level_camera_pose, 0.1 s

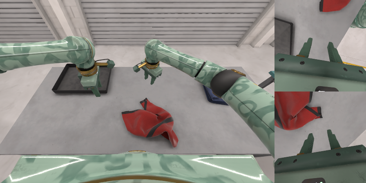R 70 472 423, 0 100 7, -64 -6 76, 40. L -183 407 302, -1 100 0, 9 0 -100, 45. Base. Head 0 54. Camera 1528, 0 81 58, 100 0 0
R518618356500600507436494576040 L454602325499600500509500400045 B500500500 E500500

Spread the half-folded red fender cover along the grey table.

R518619356500600507436494577040 L454603326499600500509500400045 E501500
